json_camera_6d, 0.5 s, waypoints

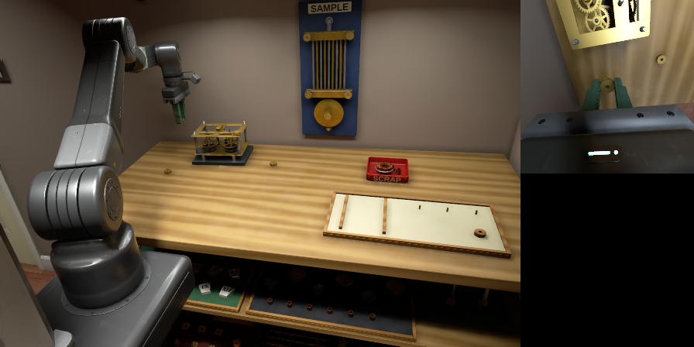R -279 -193 1360, 8 88 47, -28 47 -84, 22. Base. Camera 592, -8 -88 -47
{"arm": {"position": [-0.279, -0.193, 1.360], "rotation": [0.957, 0.066, -0.282, -0.278, 0.474, -0.836], "gripper": 0.022}, "base": [0.000, 0.000, 0.000]}

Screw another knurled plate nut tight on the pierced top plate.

{"arm": {"position": [-0.213, -0.213, 1.372], "rotation": [0.906, -0.265, 0.331, 0.415, 0.400, -0.817], "gripper": 0.000}, "base": [0.000, 0.000, 0.000]}
